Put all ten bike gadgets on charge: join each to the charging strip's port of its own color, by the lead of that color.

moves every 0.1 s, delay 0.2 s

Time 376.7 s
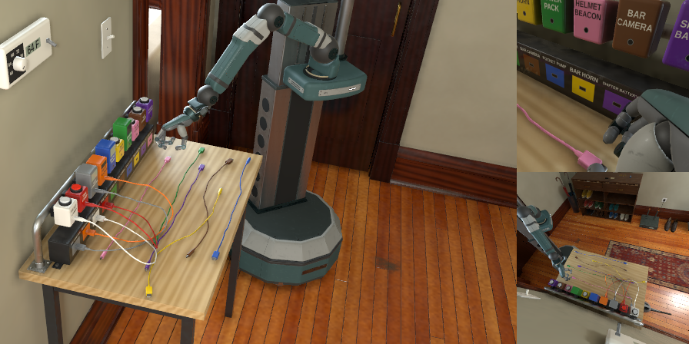C533 R455796716501584445400500498016t517526606i517569608m506544574e532691786

R499514499
R500509501
R500506501
R500503500
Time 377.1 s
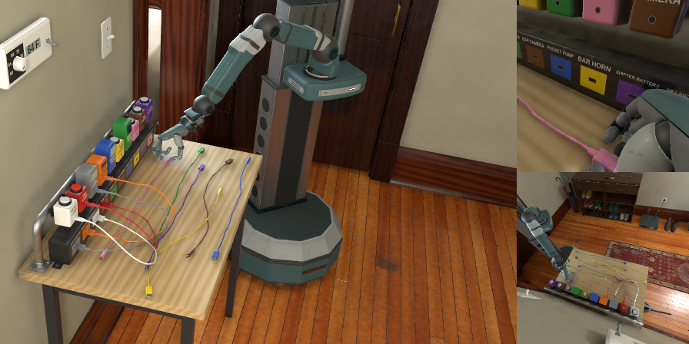C533 R453803712501583444400500498016t517526606i517569608m506544574e530698783

R500503500
hold
hold
hold
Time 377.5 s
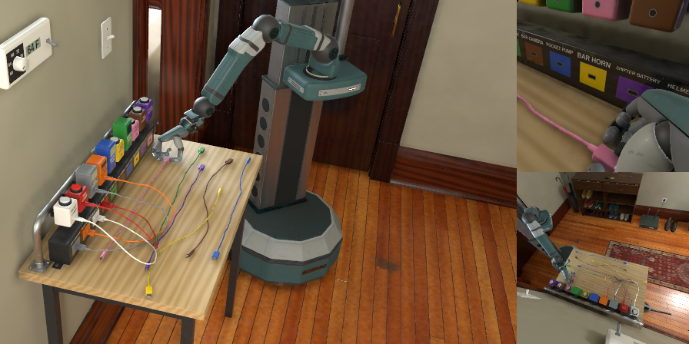C533 R453805713501583444400500498016t517526606i517569608m506543573e529699783

Rm499500502
Rt500505500i500495500
Rm500500501
Ri501495500
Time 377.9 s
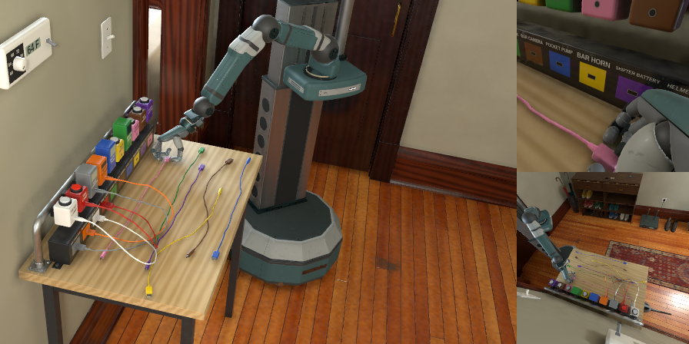C533 R453805713501583444400500498016t517526606i517569608m506543573e529699783

Ri500496500
hold
Rt500499500i500499500
Rt501501499i501496498m500501500
